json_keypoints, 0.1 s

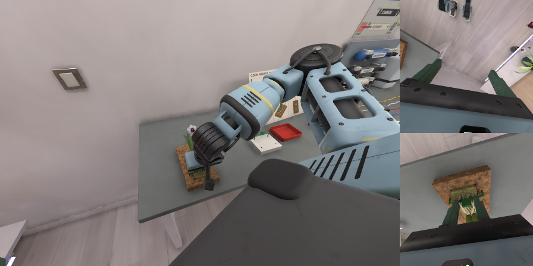R 398 -244 60, 31 -11 -94, 36 93 1, 34. L 320 161 284, 0 0 -100, 0 100 0, 110. Base. Head -40 40. Camera 173 -55 475, 59 -49 -64, -64 -77 0
{"right": {"points": [360.5, -231.5, 173.3, 388.0, -269.4, 59.6, 407.5, -219.2, 60.3]}, "left": {"points": [319.8, 160.5, 404.2, 319.8, 225.5, 284.3, 319.7, 95.5, 284.2]}, "base": [0.0, 0.0, 0.000], "head": [-0.697, 0.699]}

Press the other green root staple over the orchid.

{"right": {"points": [360.6, -236.2, 185.6, 386.3, -276.3, 71.5, 408.0, -220.5, 72.5]}, "left": {"points": [319.9, 160.6, 404.1, 319.9, 225.6, 284.1, 319.8, 95.6, 284.1]}, "head": [-0.695, 0.698]}
